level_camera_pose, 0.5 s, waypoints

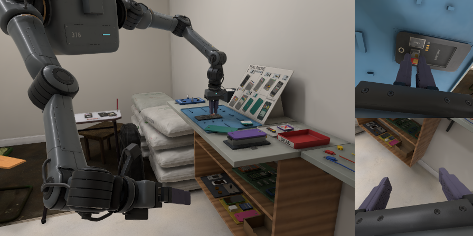R -34 352 523, 59 52 61, 81 -37 -46, 94. L 186 374 1378, -3 99 11, -97 0 -26, 15. Base. Camera 412, -1 28 96, 100 3 0
R491588381559552561581463454094 L547594595497599511403500474015 B500500500

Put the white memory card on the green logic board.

L547594595495598518404500473014
